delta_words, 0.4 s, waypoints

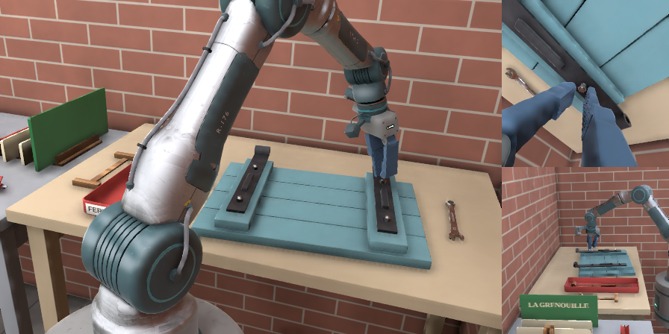R 321 442 998, 28 96 -1, -32 10 94, 17. Base. Camera 518, 2 41 91, 100 -4 0

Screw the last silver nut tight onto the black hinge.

R left 4 down 1 near 5 tipnear 17 ccw 48 tipleft 2 B500500500
